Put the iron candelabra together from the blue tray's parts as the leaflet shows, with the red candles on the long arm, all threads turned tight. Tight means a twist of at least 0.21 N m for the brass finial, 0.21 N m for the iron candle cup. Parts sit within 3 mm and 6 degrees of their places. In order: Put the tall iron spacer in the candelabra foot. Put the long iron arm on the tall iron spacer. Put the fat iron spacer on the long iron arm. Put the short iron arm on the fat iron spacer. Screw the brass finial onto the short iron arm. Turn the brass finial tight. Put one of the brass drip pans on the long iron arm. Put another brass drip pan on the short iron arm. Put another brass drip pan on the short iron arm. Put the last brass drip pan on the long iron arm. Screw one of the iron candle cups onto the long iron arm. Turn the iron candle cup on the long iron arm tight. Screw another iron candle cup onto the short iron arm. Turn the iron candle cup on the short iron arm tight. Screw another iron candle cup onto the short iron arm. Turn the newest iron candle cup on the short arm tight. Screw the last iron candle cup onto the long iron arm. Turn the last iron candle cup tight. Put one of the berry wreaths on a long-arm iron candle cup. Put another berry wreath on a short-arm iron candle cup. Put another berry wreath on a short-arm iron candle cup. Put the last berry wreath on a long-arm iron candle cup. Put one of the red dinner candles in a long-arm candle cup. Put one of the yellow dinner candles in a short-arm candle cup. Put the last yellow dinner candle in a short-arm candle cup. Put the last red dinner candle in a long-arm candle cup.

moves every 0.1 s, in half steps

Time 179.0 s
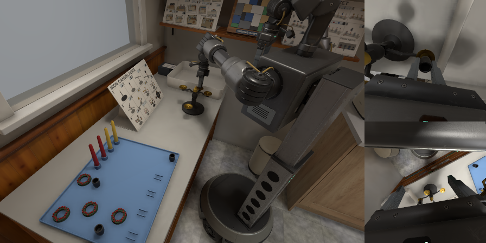C540 R600580464500600500438500421110e649495509 L549663548500600500540500592028e542574489

L502512501
L502510501
L500500500500500500500
L502500501
hold
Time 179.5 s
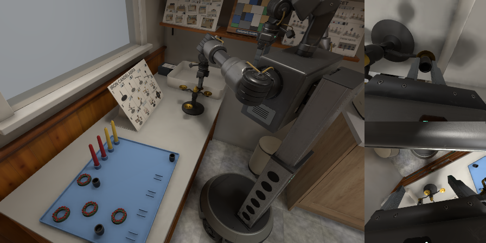C540 R600580464500600500438500421110e649495509 L549664548499600500540500592028e543575489

hold
hold
hold
L502500501500508500500
L504500502500520500500
L502500501500540500500
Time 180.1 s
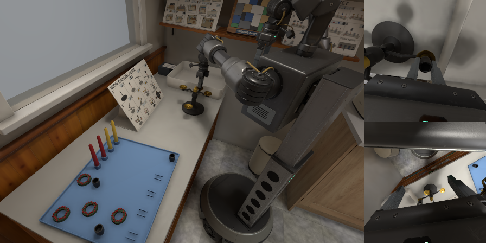C540 R600580464500600500438500421110e649495509 L549664548499600500546500589028e543575489

L502500501500560500500
L502500501500580500500
L503500499500594500500e503488499
L503500499500600500500e498496499
L503500499500600500500e498498499
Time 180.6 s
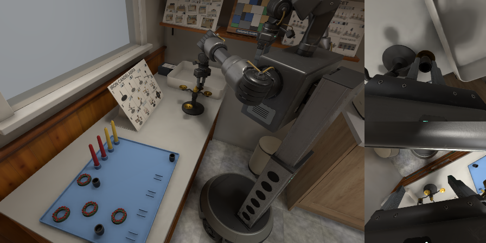C540 R600580464500600500438500421110e649495509 L549664548500600500593500537028e543572489

L503500499500600500500e498504499
L501500498500598500500
L501500498500600500500e503496499
L501500498499600502500e502502501
L500500500500600500500e502506501
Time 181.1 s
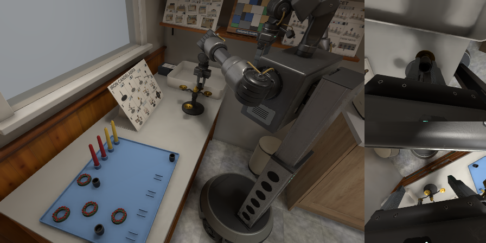C540 R600580464500600500438500421110e649496509 L549664548500600500586500449028e542572489

L500500500500600500500e502502501
L500500500499600502500e504500502
L500500500499598502500e502498501
L500500500500584500500
L500500500500564500500
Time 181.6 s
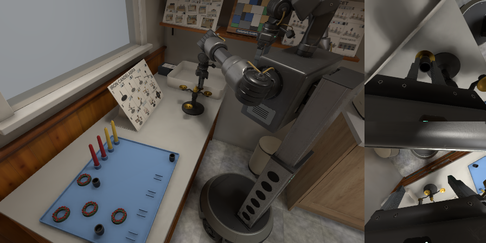C540 R600580464500600500438500421110e649495509 L549664548500600500516500401028e543571489

L500500500500536500500
hold
hold
hold
L500500500500496500510
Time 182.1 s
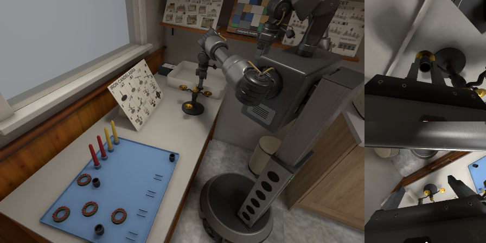C540 R600580464500600500438500421110e649495509 L549664548500600500500500400028e543570489

L500500500500488500508
L500500500500464500500
L500500500500436500500
L500500500500414500500
L500500500500398500500
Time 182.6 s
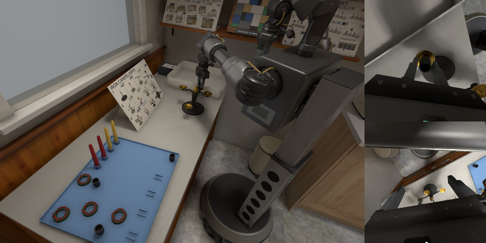C540 R600580464500600500438500421110e649495509 L549664548500600500550500413036e542573489

L500500500500392500500
L500500500500388500500
L500500500500390500500
L500500500500390500500e499508502
L501500498500390500500e504498502
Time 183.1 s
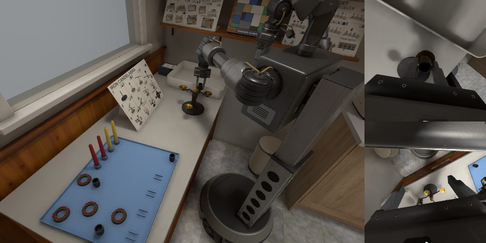C540 R600580464500600500438500421110e649495509 L549664548500600500600500496036e542578489

Re500500500 L501500498500390500500e504496502
L500500500500390500500e499500502
L501502498500390500500e499502497
L499494502500390500500e499496502
L501502498498390499500e503498503
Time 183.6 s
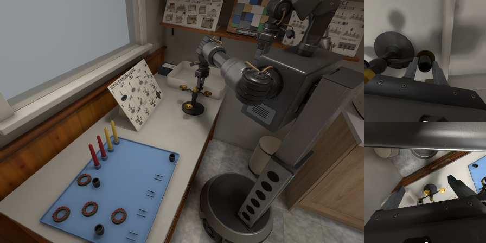C540 R600580464500600500438500421110e649495509 L549664548500600500557500582036e542577489

L500500500500390500500e503500499
L500498500500390500500e501500498
L501500498500390500500e497502501
L500500500500388500500e499500502
L500500500500390500500e503500499
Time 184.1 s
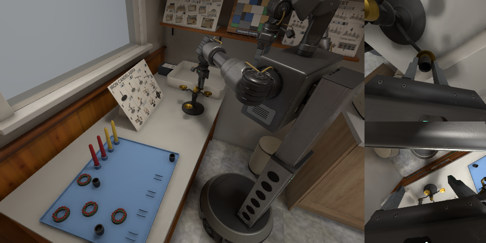C540 R600580464500600500438500421110e649495509 L549664548500600500460500592036e542577489

L500500500500390500500e503500499
L500500500500392500500e499500502
L500500500500390500500e503500499
L500500500500388500500e502502501
L500500500500392500500e502498501
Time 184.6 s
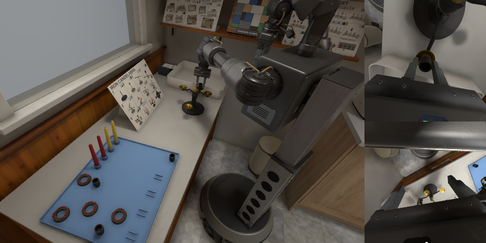C540 R600580464500600500438500421110e649495509 L549664548500600500401500516036e543578489

L501500498500408500500
L501500498500428500483e498502499
L500500500501450498500
L500498500501472498500
L502498501500494500500
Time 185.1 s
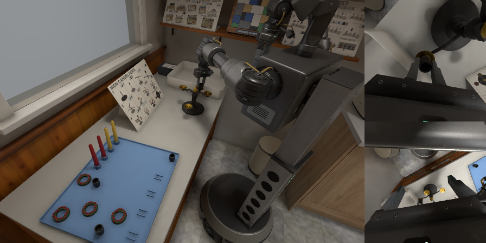C540 R600580464500600500438500421110e649495509 L549664548500600500405500467028e542578489

L502498501500516500500
L502498501500542500500
L502498501500562500500
L502498501500584500500
L502498501500598500500
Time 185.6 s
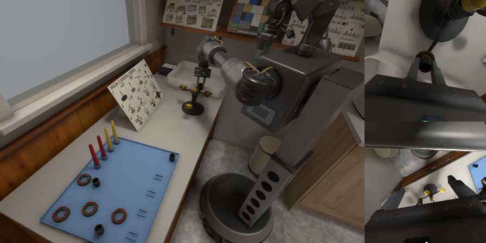C540 R600580464500600500438500421110e649495509 L549664548500600500402500519028e543576489

L502498501500604500500e503472499
L502498501500606500500
L500498500500606500500e503488499
L500498500500608500500e498502499
L502498501500606500500e500504500
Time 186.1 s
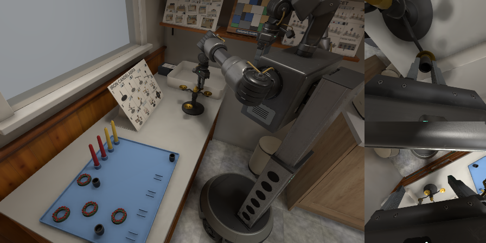C540 R600580464500600500438500421110e649495509 L549664548500600500460500592028e543572489

L502498501500606500500
L502498501500606500500e502498501
L502498501500606500500e500502500
L502498501500606500500e500500500
L502498501500606500500e502500501
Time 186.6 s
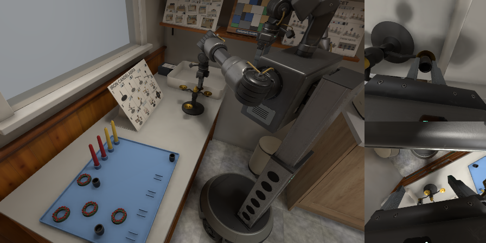C540 R600580464500600500438500421110e649496509 L549664548500600500553500585028e543572489

L502500501500606500500e502502501
L502500501500606500500e502502501
L502500501500606500500e500498500
L502500501500606500500e500498500
L502500501500606500500e497502501
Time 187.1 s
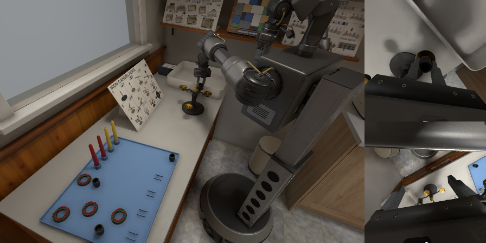C540 R600580464500600500438500421110e649495509 L549664548500600500600500505028e543572489

L502500501500606500500e502502501
L502500501500608500500e502500501
L502500501500608500500e502500501
L502500501500606500500e500498500
L502500501500606500500e496502500
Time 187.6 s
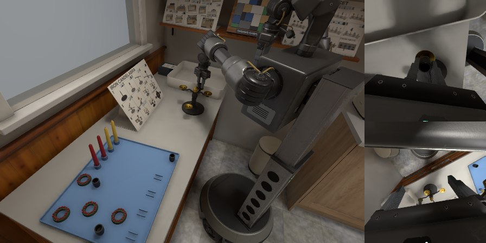C540 R600580464500600500438500421110e649495509 L549664548500600500560500420028e543572489

L502500501500606500500
L502500501500602500500e502500501
L502500501500588500500
L502500501500568500500
L502500501500540500500
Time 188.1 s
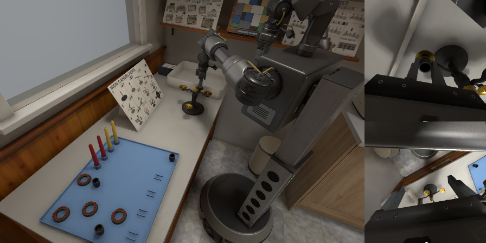C540 R600580464500600500438500421110e649495509 L549664548500600500487500401028e543571489

hold
hold
hold
L502500501500492500510
L502500501500480500508
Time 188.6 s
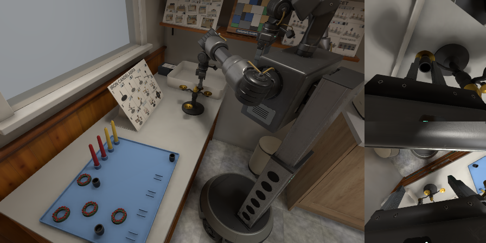C540 R600580464500600500438500421110e649495509 L549664548500600500488500401036e544570489

L502500501500458500500
L498500499500434500500
L498500499500410500500
L498500499500394500500
L500500500500388500500
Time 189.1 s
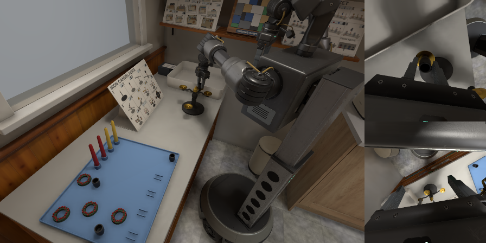C540 R600580464500600500438500421110e649495509 L549664548500600500558500419036e543575489

L500498500500386500500
L501500498500388500500e496514498
L498500499500388500500e499504497
L500500500500388500500e500502500
L500500500500388500500e503498499
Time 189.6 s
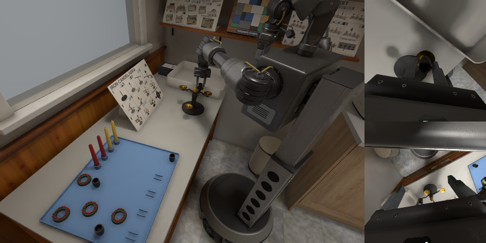C540 R600580464500600500438500421110e649495509 L549664548500600500600500508036e542578489

Re501502498 L501500498499386502500e502500501
L500500500500388500500e500500500
Re507508499 L503502499500386500500e500502500
L499496502500388500500e503496499
L501502498498388499500e504504502
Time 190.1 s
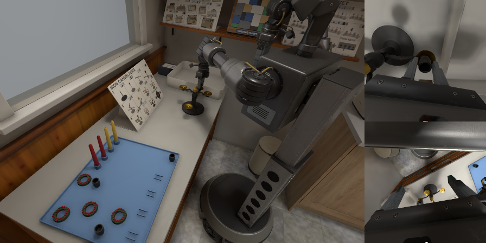C540 R600580464500600500438500421110e649496509 L549664548500600500545500589036e542578489

L499496502500386500500e502496501
L501500498500386500500e499498497
L501500498500386500500e499500497
L500500500500386500500e503500499
L500500500500386500500e499502502
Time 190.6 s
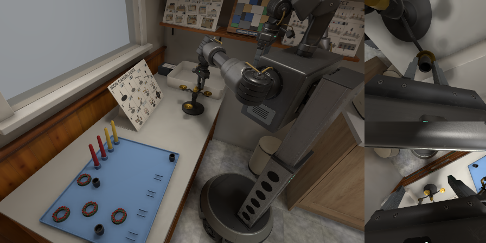C540 R600580464500600500438500421110e649495509 L549664548500600500446500584036e542578489

L500500500500388500500e500500500
L500500500500386500500e503502499
L500500500500388500500e503500499
L501500498500390500500e497498501
L498498499500408500500
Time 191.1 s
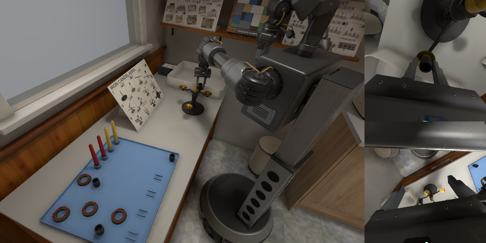C540 R600580464500600500438500421110e649495509 L549664548500600500400500498036e542578489

L500500500500428500482e502502501
L500500500500450500500
L500498500500470500500
L502498501501494498500
L502498501501516498500
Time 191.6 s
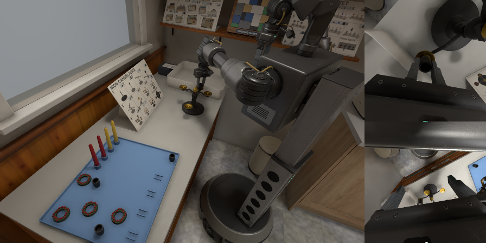C540 R600580464500600500438500421110e649495509 L549664548500600500405500469028e543578489

L502498501500540500500
L502498501500562500500e499482502
L502498501500584500500
L500500500500598500500
L500500500500606500500
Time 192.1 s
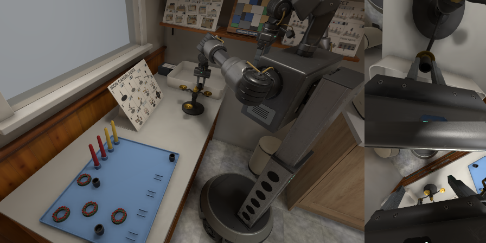C540 R600580464500600500438500421110e649495509 L549664548500600500407500537028e543575489

L500500500500606500500
L500500500500608500500e500492500
L500500500500606500500e500500500
L500500500500604500500e500502500
L500500500500604500500e500500500
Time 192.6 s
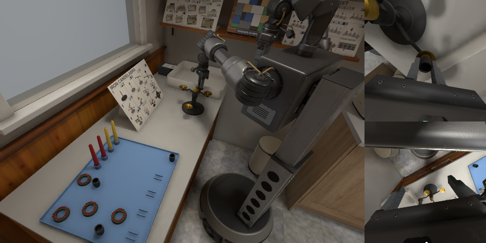C540 R600580464500600500438500421110e649495509 L549664548500600500478500598028e543572489

L500500500500606500500e500498500
L500500500500606500500e496502500
L500500500500606500500
L500500500500606500500e500498500
L500500500500606500500e500504500
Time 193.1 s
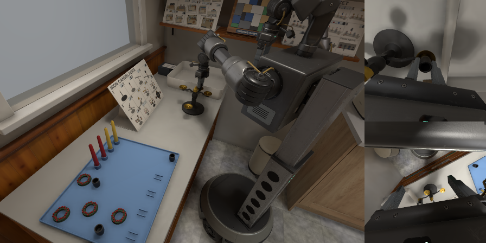C540 R600580464500600500438500421110e649495509 L549665548500600500568500573028e543572489

L499500502500606500500e502504501
L501500503500604500500e499500502
L501500503500606500500e499500502
L501500503500606500500e497500501
L502500501500606500500e500504500
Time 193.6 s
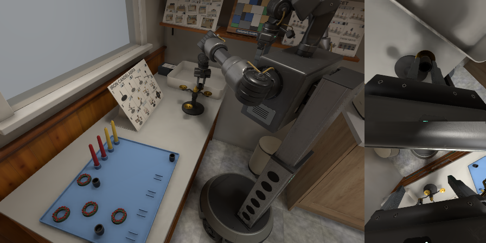C540 R600580464500600500438500421110e649495509 L549665548500600500599500486028e543572489

L502500501500606500500
L502500501500606500500e500498500
L502500501500608500500e500500500
L502500501500606500500e500500500
L502500501500606500500e500500500
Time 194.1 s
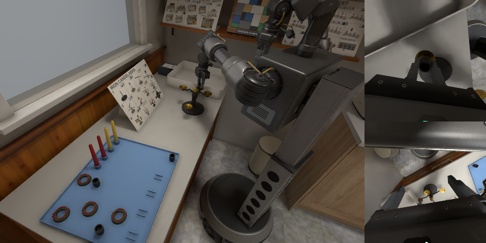C540 R600580464500600500438500421110e649496509 L549665548500600500544500410028e543572489

L502500501500604500500
L502500501500588500500
L502500501500568500500
L502500501500538500500
L502500501500514500500
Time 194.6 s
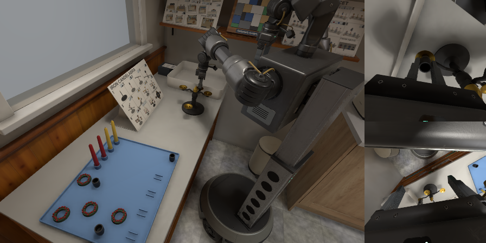C540 R600580464500600500438500421110e649496509 L549665548500600500485500401028e544569489

hold
hold
L502500501500492500510
L502500501500480500508
L502500501500458500500
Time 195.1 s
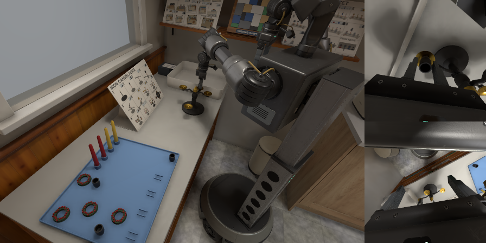C540 R600580464500600500438500421110e649496509 L549665548500600500495500400036e544569489

L500500500500434500500
L498500499500412500500
L498500499500396500500
L498500499500390500500
L500500500500390500500
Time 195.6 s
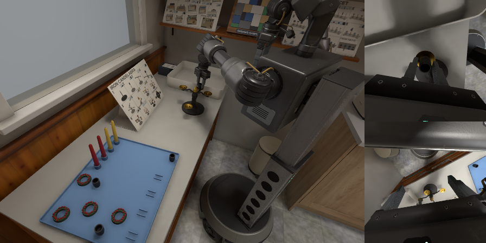C540 R600580464500600500438500421110e649496509 L549665548500600500573500431036e543575489

L500500500500388500500
L501500498500388500500e497514501
L501500498500390500500e497504501
L500500500500388500500e503500499
L500500500500388500500e503502499
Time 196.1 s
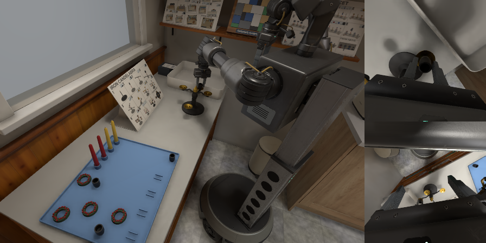C540 R600580464500600500438500421110e649495509 L549665548500600500596500526036e542578489

L500498500500388500500e501500498
L500500500500388500500e501498498
L500502500500390500500e500502500
L500498500500388500500e501498498
L500498500500388500500e500498500
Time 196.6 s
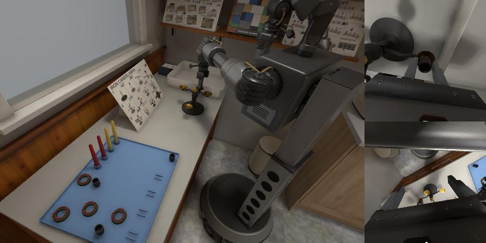C540 R600580464500600500438500421110e649495509 L549665548500600500528500596036e542578489

L501500498500388500500e500504500
Re500498500 L501500498500388500500e502502501
L500500500500388500500e503498499
L500500500500388500500e499500502
L500498500500386500500e503498499
